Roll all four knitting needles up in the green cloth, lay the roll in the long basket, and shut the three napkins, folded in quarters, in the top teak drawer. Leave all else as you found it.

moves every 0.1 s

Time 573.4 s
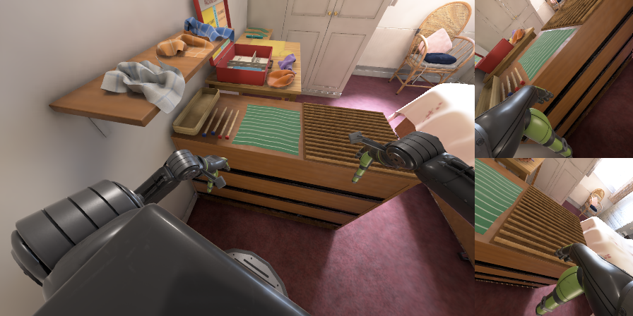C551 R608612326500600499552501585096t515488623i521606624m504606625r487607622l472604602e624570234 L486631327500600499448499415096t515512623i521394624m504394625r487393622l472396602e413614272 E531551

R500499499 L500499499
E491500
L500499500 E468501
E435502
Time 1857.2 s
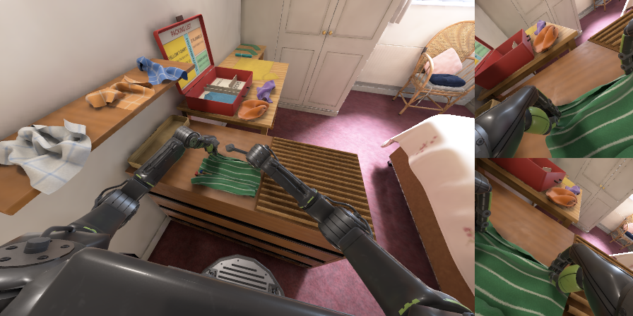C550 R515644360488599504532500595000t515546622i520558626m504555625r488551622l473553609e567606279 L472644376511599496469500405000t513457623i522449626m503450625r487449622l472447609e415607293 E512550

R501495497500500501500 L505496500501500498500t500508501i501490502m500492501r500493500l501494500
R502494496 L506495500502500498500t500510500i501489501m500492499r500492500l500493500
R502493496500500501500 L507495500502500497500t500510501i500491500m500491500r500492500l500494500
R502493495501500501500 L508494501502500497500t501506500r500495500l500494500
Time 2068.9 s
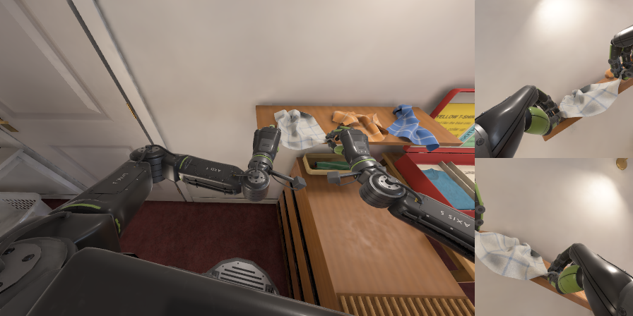C550 R579600350495564577507423564000t515542623i520555626m504557625r487551622l473553609e629581239 L532600350529562573488578439000t516456623i521444625m503444625r488449622l473446609e439593317 E512550

R499488489t502516493 L498488489e503495503
R499488488 L498489489
R499490490 L499490490
R498491492 L499492492
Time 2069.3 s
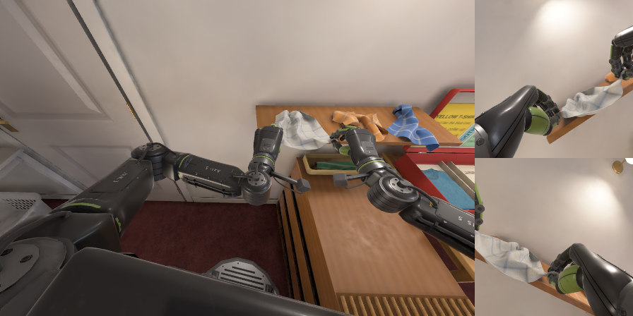C550 R579596346495564577507423564000t515542623i520555626m504557625r487551622l473553609e630577236 L531596346529562573488578439000t516456623i521444625m503444625r488449622l473446609e440592318 E512550

R498493495 L499494495
L498497497
hold
hold
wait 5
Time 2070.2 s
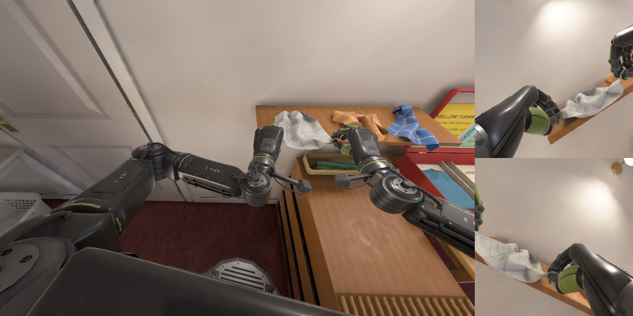C550 R579595345495564577507423564000t515542623i520555626m504557625r487551622l473553609e631576235 L531595345529562573488578439000t516456623i521444625m503444625r488449622l473446609e441592318 E512550

B493500500
B481500500
R498497495 B467500500
B455500500
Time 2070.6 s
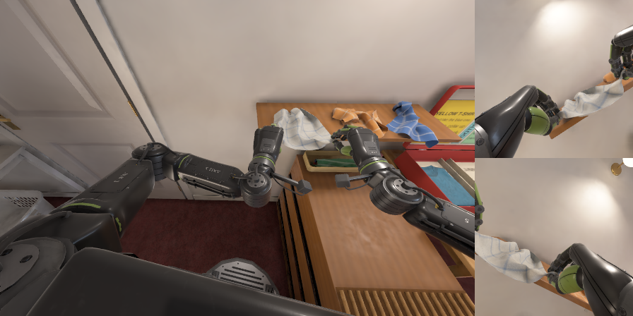C551 R579590341495564577507424564000t515542623i520555626m504557625r487551622l473553609e630570229 L531590341529562573488578438000t516456623i521444625m503444625r488449622l473446609e441586313 E512550

B445500499
B440500499
B441500499
B444500500
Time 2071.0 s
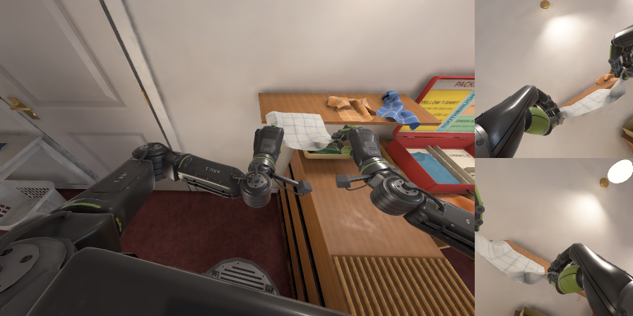C550 R580591341495563577507423563000t515542623i520555626m504557625r487551622l473553609e631572232 L532591342529561573487578439000t516456623i521444625m503444625r488449622l473446609e442588317 E512550

B450500500
B461500500
B474500500
B488500499
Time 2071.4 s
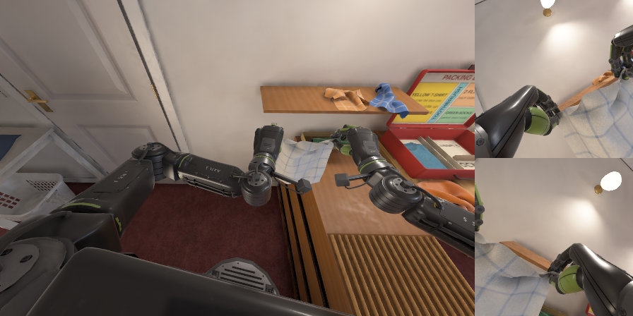C550 R580587343495563577507423563000t515542623i520555626m504557625r487551622l473553609e632570235 L532588344529561574488579439000t516456623i521444625m503444625r488449622l473446609e442585318 E512550

B502500493
B514500481
B523500465
B532500450
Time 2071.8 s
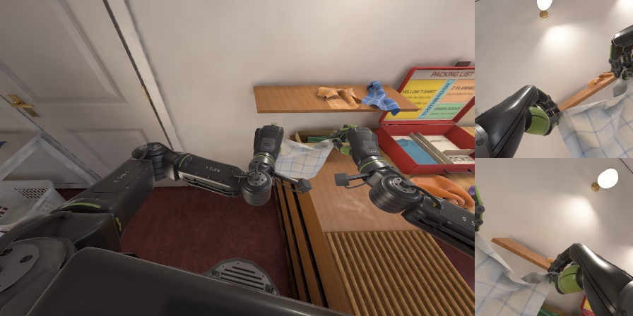C550 R577589344495563577508423564000t515542623i520555626m504557625r487551622l473553609e628571234 L529589345530562573487578439000t516456623i521444625m503444625r488449622l473446609e441586322 E512550

B539499439
B543498433
B544498431
B543499433
